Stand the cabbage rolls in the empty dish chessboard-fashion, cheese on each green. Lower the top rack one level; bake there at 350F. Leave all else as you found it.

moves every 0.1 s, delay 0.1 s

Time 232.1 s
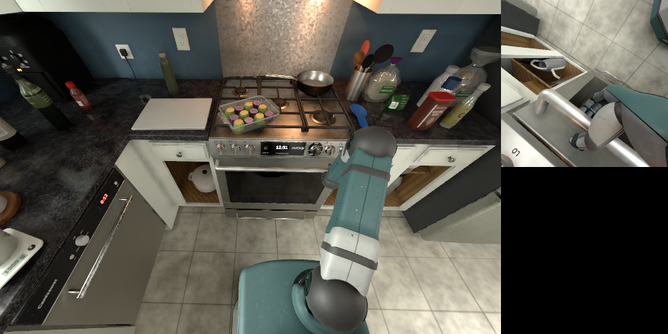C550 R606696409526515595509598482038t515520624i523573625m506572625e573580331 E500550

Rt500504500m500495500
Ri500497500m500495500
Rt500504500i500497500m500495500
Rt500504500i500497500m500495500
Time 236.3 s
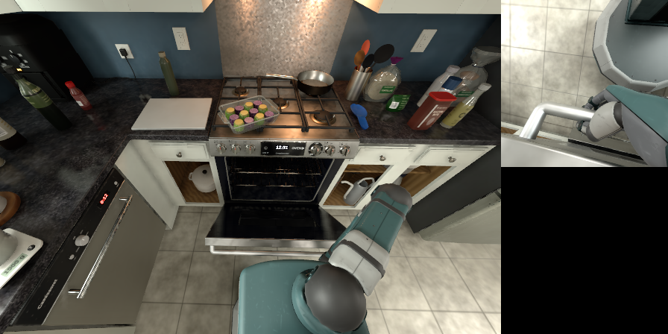C550 R607755315560540569482591463000t515541622i522561624m505548622e607630317 E500550

R497544468496508504500t502483501i501517500m501524501
R498542474498507503500t503484501i501509501m501519502
R499538479499506502500t504490501i501498501m501506502
R499533483499506502500t505497500
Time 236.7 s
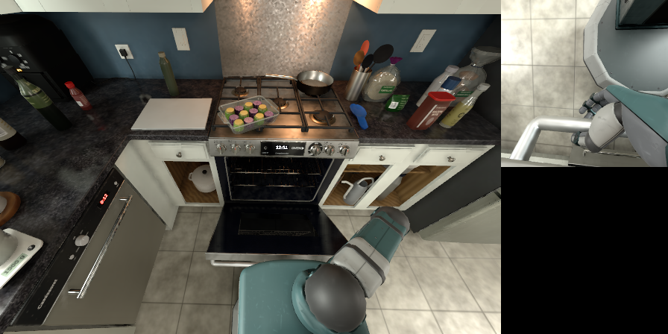C550 R606771305565544562475589462039t513519624i523575625m506570624e609643310 E500550

R499528486499505501500t505496500i500502500m501505501
R500517491t506499500
R500507496t506501500m500504500
Rt504503500i500502500
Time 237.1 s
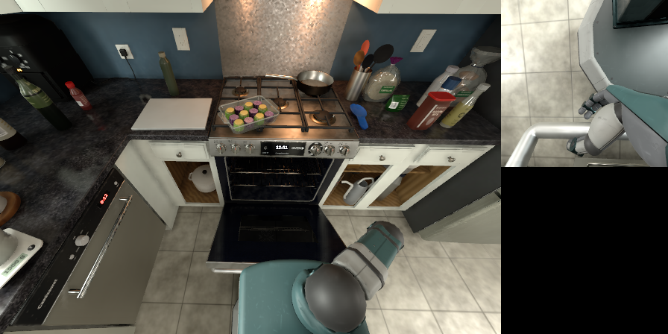C550 R606782299568546558472589463051t516510624i524575625m507576626e609654303 E500550

Rt502505500
Rt502506500
Rt502508500
R498499499t502509500
R490494493500501500500t502509500
R480487485500502500500t502509500
